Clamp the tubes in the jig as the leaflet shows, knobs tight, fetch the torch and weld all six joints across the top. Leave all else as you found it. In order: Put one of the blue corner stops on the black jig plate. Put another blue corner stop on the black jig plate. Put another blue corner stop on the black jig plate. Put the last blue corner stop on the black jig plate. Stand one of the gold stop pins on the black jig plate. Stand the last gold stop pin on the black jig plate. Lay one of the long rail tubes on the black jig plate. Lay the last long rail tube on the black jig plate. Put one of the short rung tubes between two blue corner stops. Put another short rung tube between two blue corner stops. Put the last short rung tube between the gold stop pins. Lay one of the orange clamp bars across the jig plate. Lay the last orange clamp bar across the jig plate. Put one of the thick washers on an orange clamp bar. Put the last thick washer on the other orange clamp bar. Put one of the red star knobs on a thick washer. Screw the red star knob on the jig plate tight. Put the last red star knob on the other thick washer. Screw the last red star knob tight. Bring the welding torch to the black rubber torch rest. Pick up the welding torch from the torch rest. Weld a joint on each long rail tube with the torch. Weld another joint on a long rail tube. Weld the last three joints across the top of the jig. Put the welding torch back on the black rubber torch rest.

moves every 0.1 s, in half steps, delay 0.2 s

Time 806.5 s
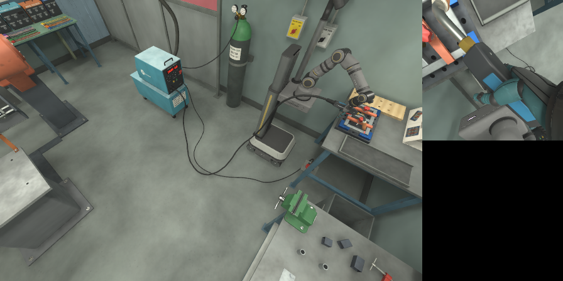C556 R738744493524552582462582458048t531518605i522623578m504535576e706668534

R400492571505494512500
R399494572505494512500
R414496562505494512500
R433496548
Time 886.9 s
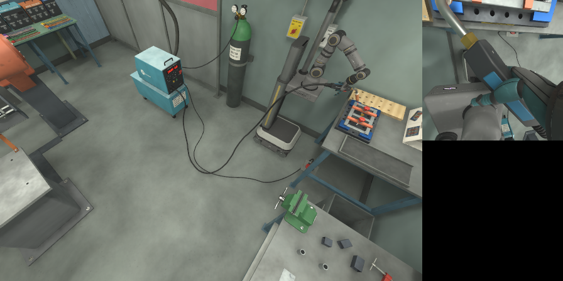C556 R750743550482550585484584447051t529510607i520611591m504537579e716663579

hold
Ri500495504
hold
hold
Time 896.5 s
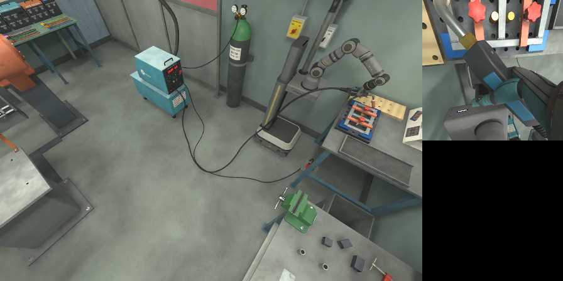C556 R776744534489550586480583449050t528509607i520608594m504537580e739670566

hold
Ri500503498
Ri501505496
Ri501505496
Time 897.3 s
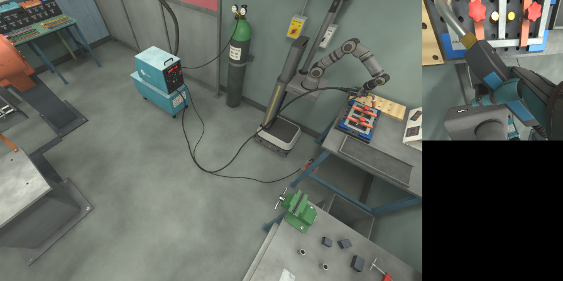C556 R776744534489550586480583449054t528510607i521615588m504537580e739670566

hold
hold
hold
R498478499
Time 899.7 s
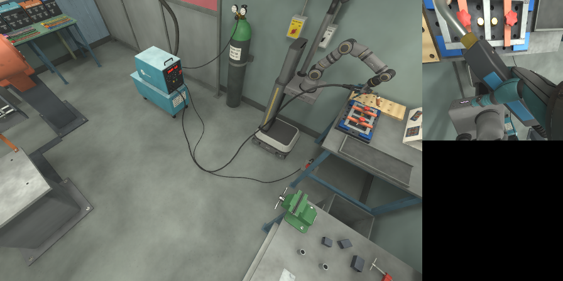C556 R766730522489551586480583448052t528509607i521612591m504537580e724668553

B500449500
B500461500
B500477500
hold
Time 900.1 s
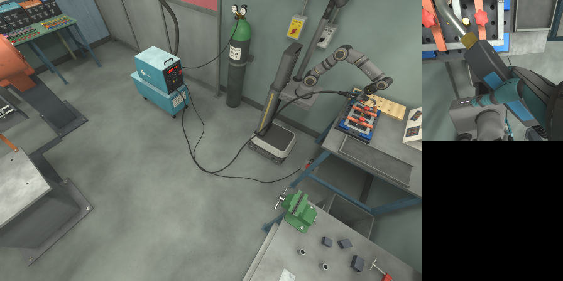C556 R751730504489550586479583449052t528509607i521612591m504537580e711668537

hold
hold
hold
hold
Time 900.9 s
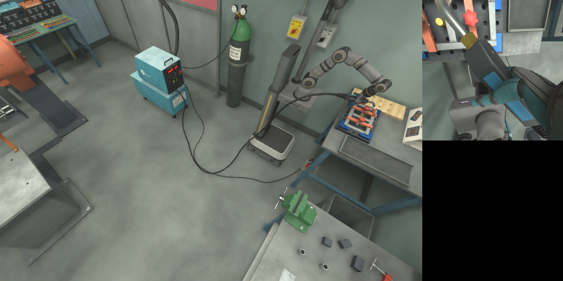C556 R750730501489551586479583448052t528510607i521612591m504537580e709668535

hold
hold
hold
hold
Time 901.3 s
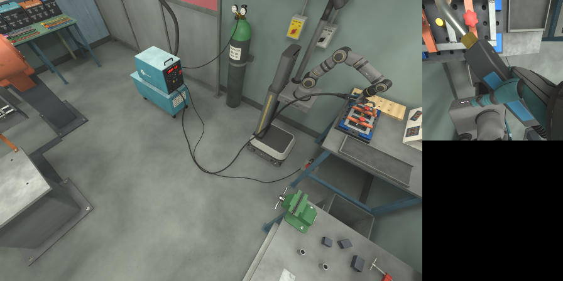C556 R750730501489551586479583448052t528510607i521612591m504537580e710668535

R493504476503504506500
R487512449504506500500
R478524415507510492500
R473532392509514484500
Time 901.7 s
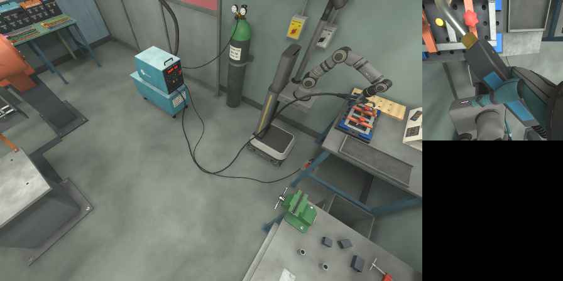C556 R750731500490550586480583449052t529510607i520612591m504537580e710669534

R468538375509516480500
R466542367508518477500
R466544365508518477500
R470546367505518478500
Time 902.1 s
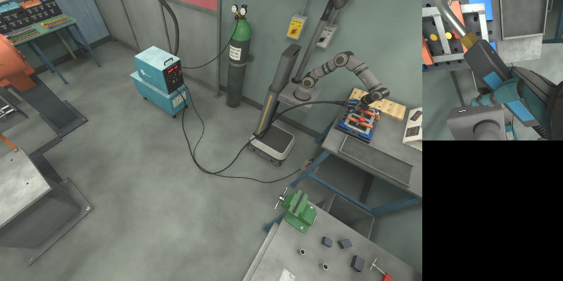C556 R746736484503548588488588453052t529510607i520612591m504537580e713674523

R480550370498522483500
R493552375486526488500
R512556386474530497500
R530556400462534507500
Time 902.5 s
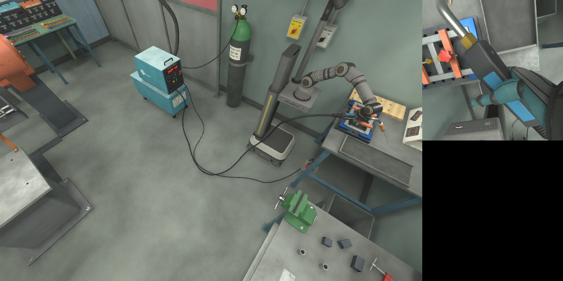C556 R743742466517544588498589455052t529510607i520612591m504536579e713682511

R539554416456536514500
R543552430451534519500
R539550441447532521500
R533550448446528523500
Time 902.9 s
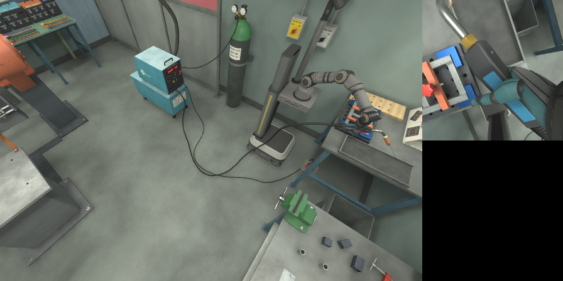C556 R746752449533557575492581442051t529510607i520612591m504536579e713689505

R527550455444524527500
R519550460443522526500e545488547
R514548466442520527500e548492549
R510548469442518527500e555502550
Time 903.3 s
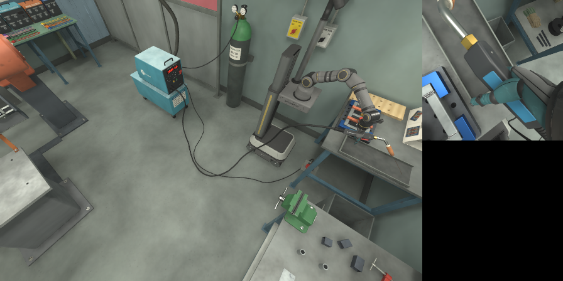C556 R751763438535580548473558423051t530510607i520611591m504535579e721687510

R510550474446514528500e564518549
R512550479451512528500e571532546
R511544483461508526500e569540540
R512540491470506525500e565546536
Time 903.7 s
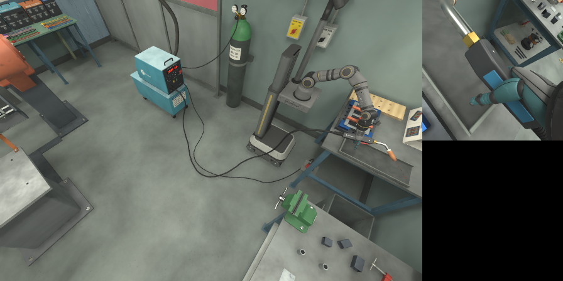C556 R753772432528594519460529413051t531510607i520612591m504536580e729689517

R511534492478504524500e556548531
R511530497484502521500e550548525
R508520498490502518500e535538519
R504508500495500513500t497520500e521522512
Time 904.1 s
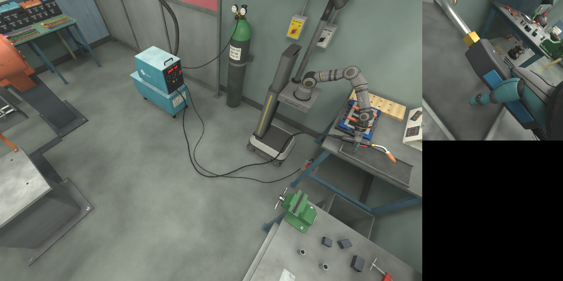C556 R754780430519598501455509411051t532510607i519612591m504536580e737695521

Re510510508
Re504504505
R499494502504500505500e501502503
R497494501505500503500e500502500
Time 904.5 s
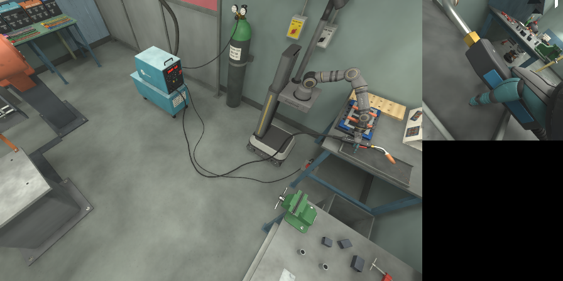C556 R755782429515599496454504411053t531508607i519612591m504536580e740698522

Re500502500
R497492501505500503500e500502500
Re500502500
hold
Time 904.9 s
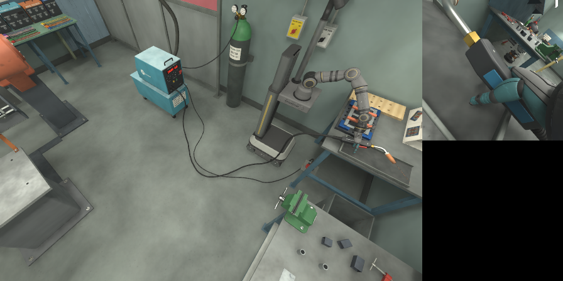C556 R755782429517599496454504411051t531510607i519612591m504536580e740698523

R497494501506500506500
hold
hold
R499494502504500505500
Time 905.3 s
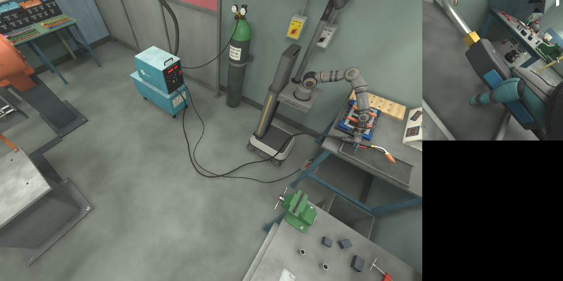C556 R755782429517598497454505411051t531510607i519612591m504536580e740698522

hold
hold
hold
hold
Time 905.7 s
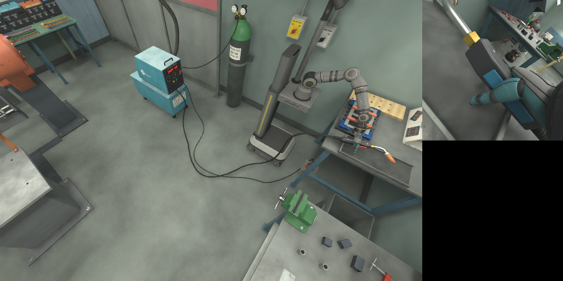C556 R755782429518598497454506411051t531510607i519612591m504536580e740697522

hold
R498500499
R498506499
R497510501
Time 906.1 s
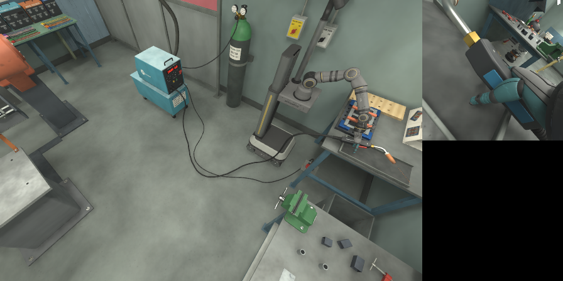C556 R755782429518598497454506411051t531510607i519612591m504536580e740697522

R499510502
R499506502
R499504502
hold
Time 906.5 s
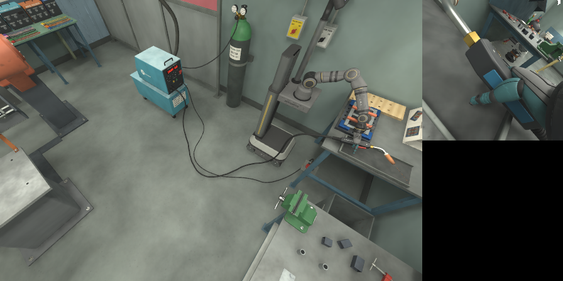C556 R755785429518598497454506411051t531510607i519612591m504536580e740699522

hold
R497498501
hold
hold
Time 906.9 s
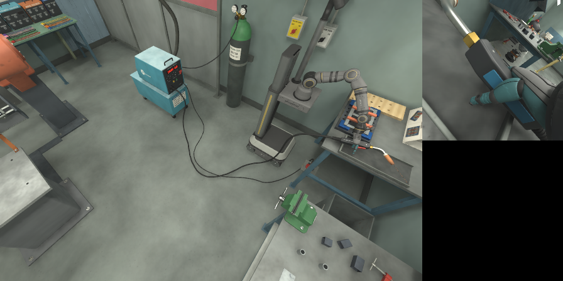C556 R755785429517598497454505411050t531510607i519612591m504536579e740699521

Rt495490499i501507493m500506508
Rt494481497i502506494m500508509
Rt493475493i503505494m500509509
Rt493481494i503504494m501511508
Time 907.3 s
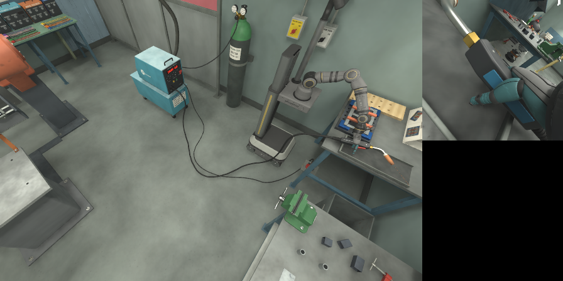C556 R755785429517599497454505411053t531508607i519613589m504536581e740699521

Rt493494498i502505494m502511508
Rt500507502i501506492m503512507
Rt502507502i499505494m502513506
Rt503507502i497501499m501514505
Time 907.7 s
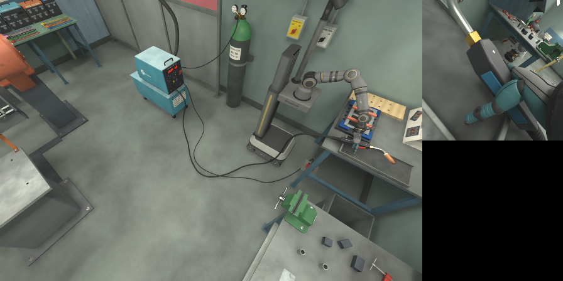C556 R754784429516599498454505411080t522485601i522622580m505551594e740699522

Rt502504501i496496506m499514504
Rt502504501i496495506m497515503
Rt499509503i501495506m500515502
Rt494514504i503494506m501516501
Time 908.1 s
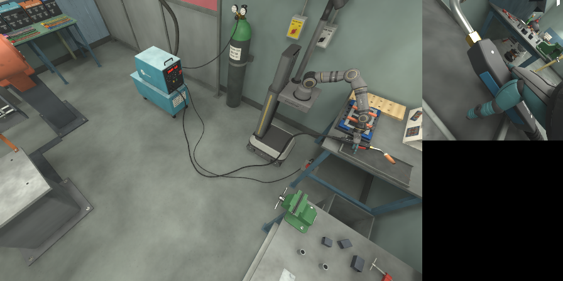C556 R754784429515599498454505411080t525493603i520623578m506567600e740699522

Rt491515503i505494506m502516499
Rt491516502i504495505m501513498
Rt494516501m501507499
Rt497516501i501498503
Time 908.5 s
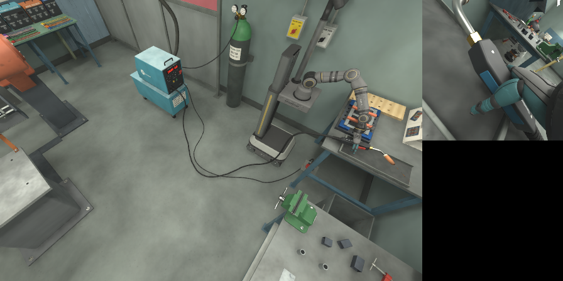C556 R755784430515599498454505411080t519503607i522617585m506586602e741699522

Ri498498502
hold
hold
hold
